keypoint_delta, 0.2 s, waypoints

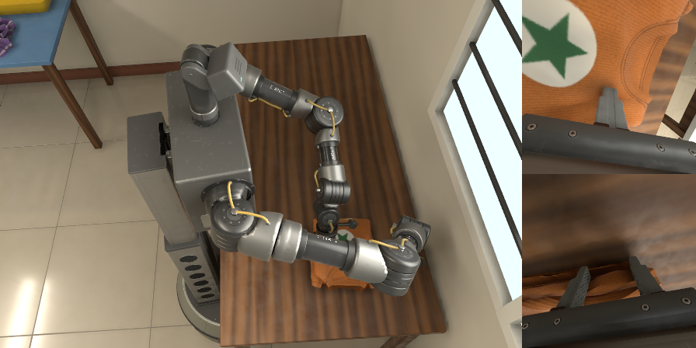R 331 1381 481, -17 99 -1, 2 0 -100, 60. L 169 1363 515, 10 92 -37, -4 -37 -93, 0. Base. Camera 1427, -4 85 53, 100 4 0

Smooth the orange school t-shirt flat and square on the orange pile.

R499499501499500499499501499 L500501500501497496501501504 B500500500
